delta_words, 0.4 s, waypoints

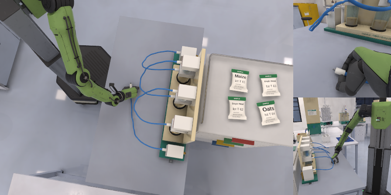R -109 1536 422, -3 86 51, 100 0 5, 5, tips 18 32 106, 18 60 108, 6 43 73, -10 40 66. Base. Camera 1533, -1 97 22, 100 1 0

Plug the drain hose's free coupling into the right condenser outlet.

R left 1 down 1 away 1 tipaway 0 close 5t502519490i503483489m500501496r500500496 B500500500
